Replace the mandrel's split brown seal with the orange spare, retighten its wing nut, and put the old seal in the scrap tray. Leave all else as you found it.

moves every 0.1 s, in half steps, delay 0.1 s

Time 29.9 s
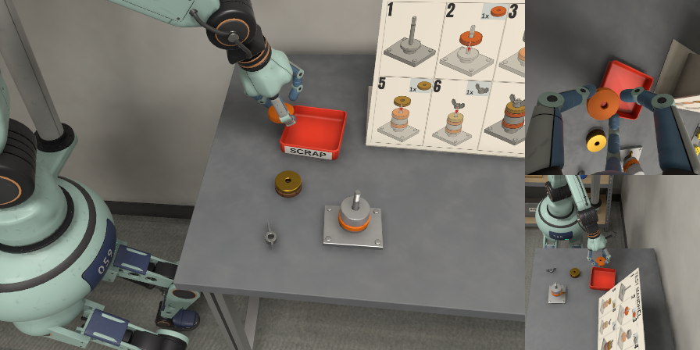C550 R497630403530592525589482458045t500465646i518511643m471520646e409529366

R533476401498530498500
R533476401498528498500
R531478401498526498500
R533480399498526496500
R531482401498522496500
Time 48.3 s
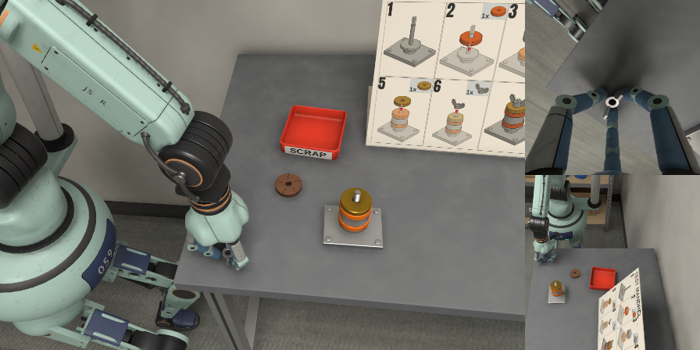C550 R469650337500600500599500512021t500482647i517510647m484509647e409530357

Rt500510495i489493494m512493493
Rt500512495i487493493m513492493
Rt500510496i489493494
R500498500
R500484500
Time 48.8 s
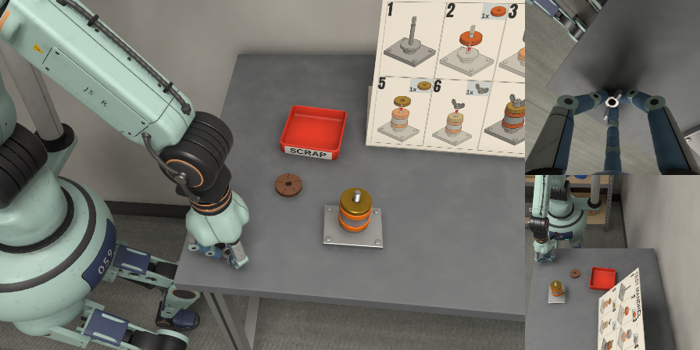C550 R469650337500600500599500512016t500484646i513508645m486509645e409530357

R500466500m511492494
R500434500
R502406500
R514396502
R532402505
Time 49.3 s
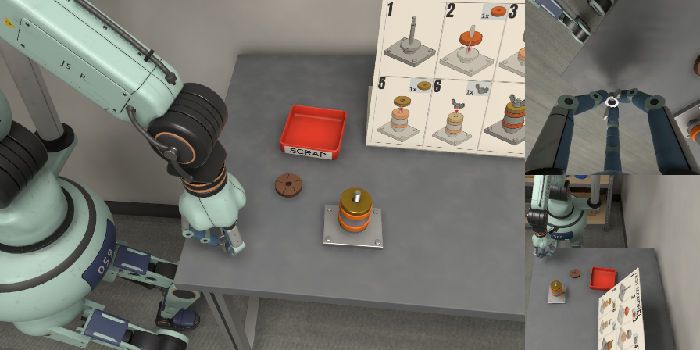C550 R469637337500600500599500512016t500484646i513507645m487509645e401527359

R562420512
R585450517
R601476521t500510495i489495495m510491494
R607494522
R611502522
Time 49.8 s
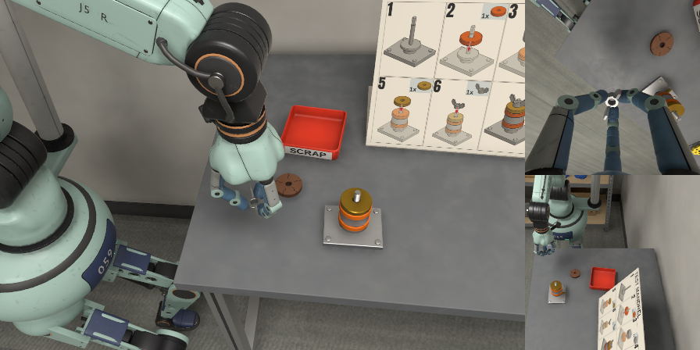C550 R486618340499600500599501512016t500484646i513507645m487509645e408529358

R609504522
R607504522
R603506521
R583514517
R554522510
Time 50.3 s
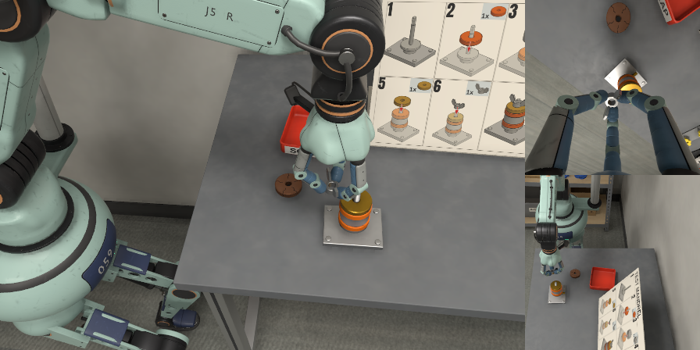C550 R515619346499600500599501512016t500484646i513508645m486508646e432543357

R526516505
R510506502
hold
R500500500500500498500
hold
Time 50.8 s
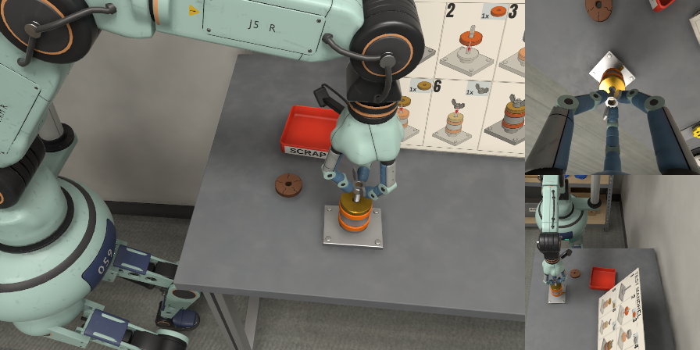C550 R523622348500600500599500512016t500484646i513508645m486508646e439548357

R500500500
hold
hold
R500508500
R500516502
R500520502
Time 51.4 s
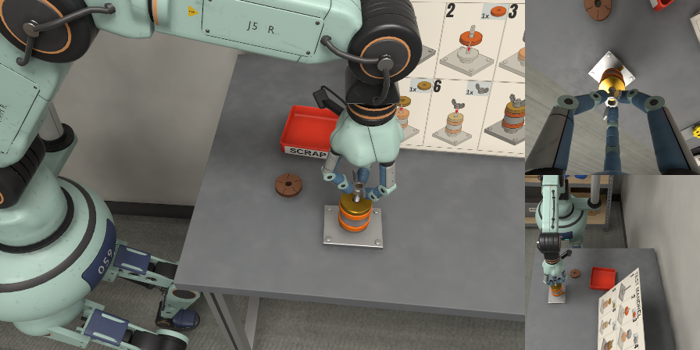C550 R523623348500600500599500512016t500484646i513508645m486508646e439548357

R500518500
R500518498
R500516500500504500500
R500512500500522500500
R500504500500544500500
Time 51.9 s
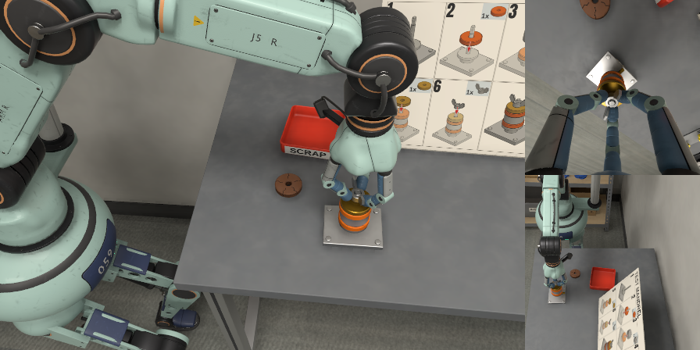C550 R523627348500600500599500511016t500484646i513508645m486508645e439549357

R500504500500554500500
R500504500500552500500
R500504500500532500500
R500504500500512500500
hold
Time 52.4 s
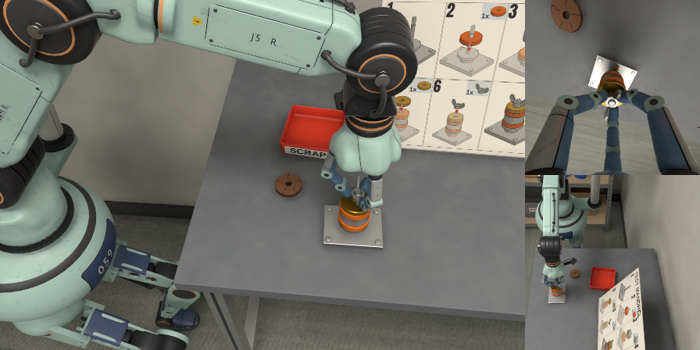C550 R523627348501600500596499472015t500484646i513508645m486509645e439549357

hold
R500500500
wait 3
Rt500506497i494497497m506494496
Rt500501500i499499500m501499500
Rt500498500i501501500m499501500
Rt500496500i503502500m497502500
Rt500492500i507504500m493504500
Rt500479500i521512500m480510500
Rt500471501i528516501m471515501
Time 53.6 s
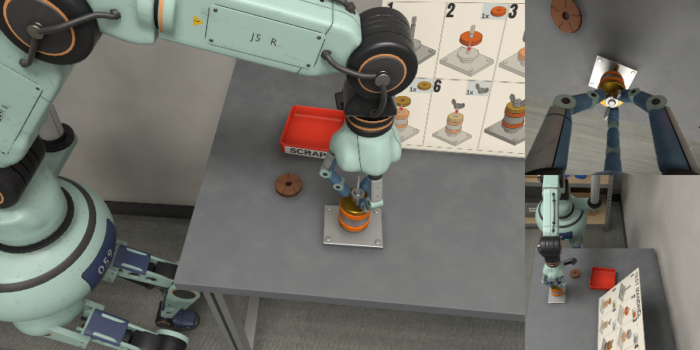C550 R523627348500600500596500471023t500479646i516509645m484511646e439549357

Rt500464501i533519501m466518501
Rt500469500i529517500m471516500
hold
Rt500490499
hold
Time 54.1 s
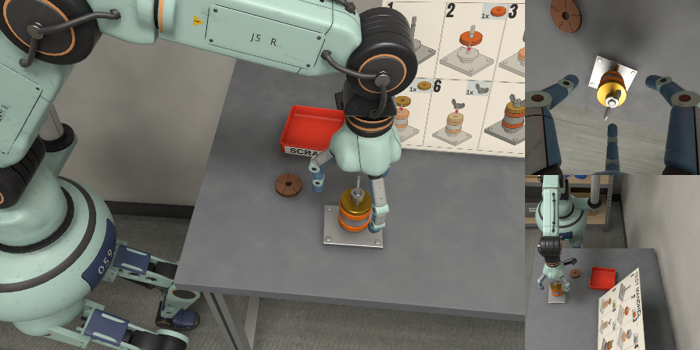C550 R523627348500600500596500471107t500438647i553531647m447531647e439549357

hold
hold
hold
hold
R494500494
R479502481
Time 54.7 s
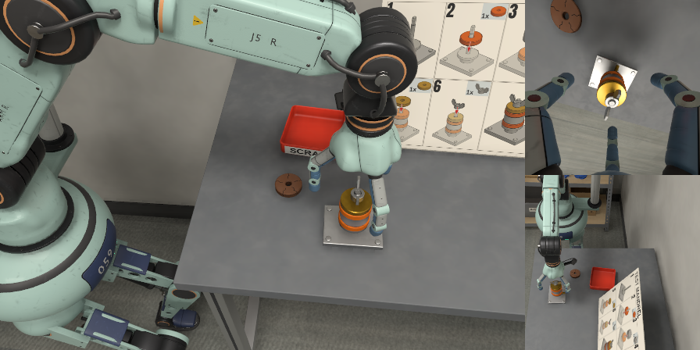C550 R523627348500600500596500471120t500432647i559534646m441534647e439549357

R469502469
R469500467
R479500469
R493500470
R501500468
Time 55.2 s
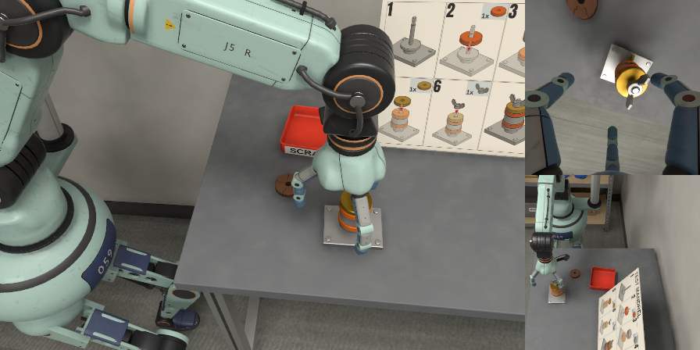C550 R517628340501600500596499471120t500432647i559534646m441534647e435545355

R499500460
R487500456
R469500463
R457500479
R452500500
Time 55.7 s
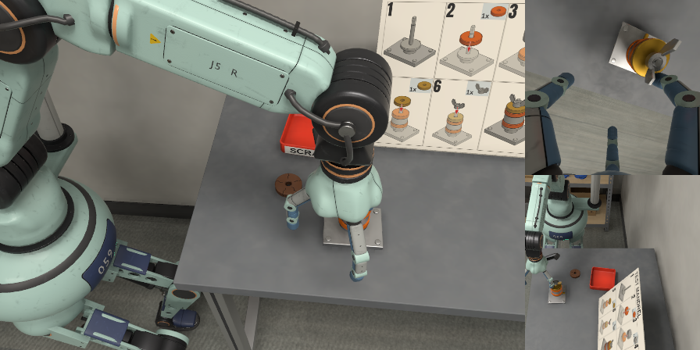C550 R513628330501600500596499471120t500432647i559534646m441534647e433544351

R457498519
R467498537500500502500i499496501
R486500549
R508500552i501495501
R527502543i503495500
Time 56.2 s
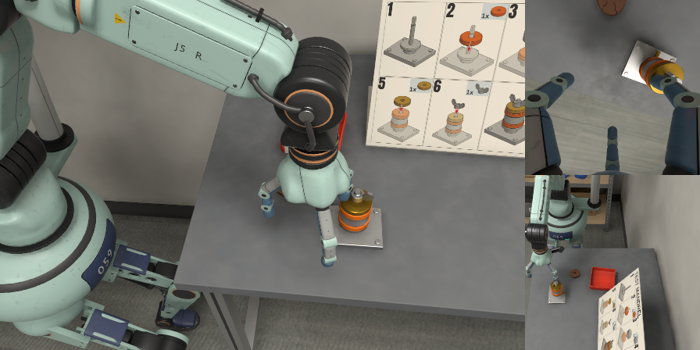C550 R505627338501600500596500470119t500432647i556535647m441534647e425538354

R543502525
R550502504
R547502482i502503499
R535502465i502503499
R516502451i502504499
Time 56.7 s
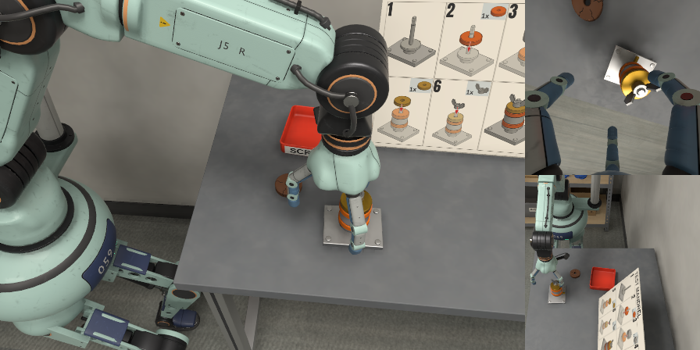C550 R516628340500600500596500471119t500432647i560529647m441534647e433544355

R494500450i501504500
R475498457
R459498471i495502501
R452498492i492501501
R452498514i491500501
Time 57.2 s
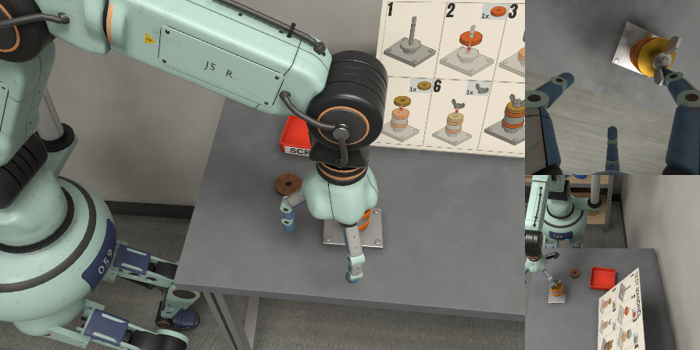C550 R512628330500600500596500471125t500432647i566536645m441534647e432543351

R463498533i492497502
R479500545i494495502
R502500550i496496501
R522500545i499497500
R539504533i503498500
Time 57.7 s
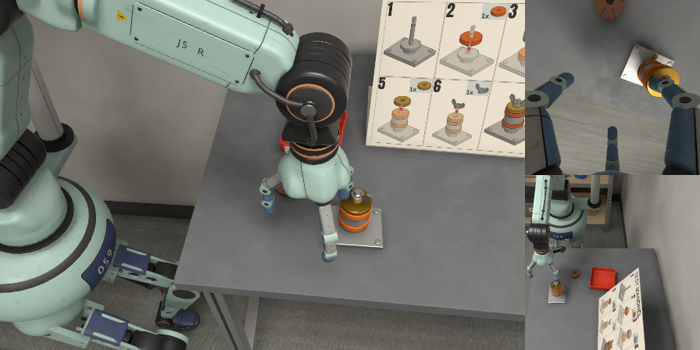C550 R506627339500600500596500470116t500432647i551536647m441534647e425538355

R548504512i506499500
R550502490i507499499
R541502471i507501499
R523502455
R502500450i503504499
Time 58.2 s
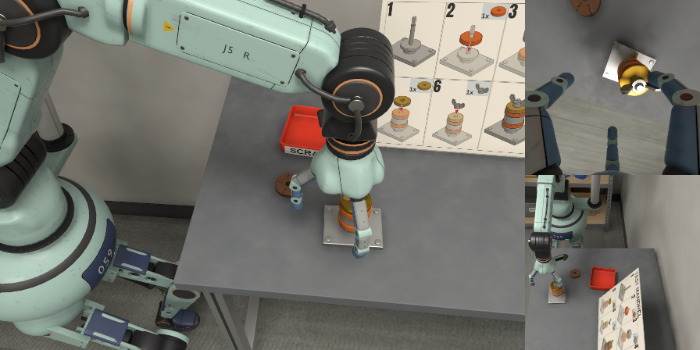C550 R517628338500600500596500471119t500432647i560530647m441534647e434545354

R481498455i500504499
R463498467
R452500486i495502501
R452500506i493500502
R459498527i492497502
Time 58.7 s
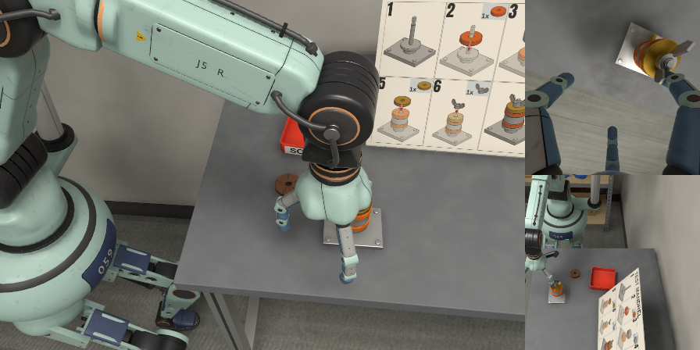C550 R509628330500600500596500471125t500432647i564539645m441534647e431542352

R473498543i493494502
R496500550i495494501
R518500547i499495501
R535502537i503497500
R547502518i505498500
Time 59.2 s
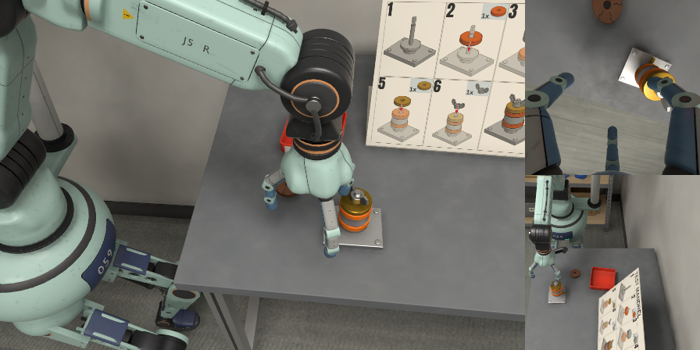C550 R507627341500600500596500471116t500432647i552533647m441534647e426539355

R550502496i507500499
R543502475i506502499
R527502459i505504499
R508500452i504505499
R486500452
